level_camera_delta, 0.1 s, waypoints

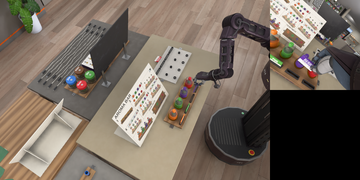R 306 1052 709, -16 99 0, -86 -14 49, 0, tips 12 33 104, 20 45 105, 4 45 105, -9 35 47, -18 35 43. Base. Camera 1201, -7 83 55, 100 8 0

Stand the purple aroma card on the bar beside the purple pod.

R503525488508501495501t501517493i498491497m500491495r500499501l501499500 B500500500
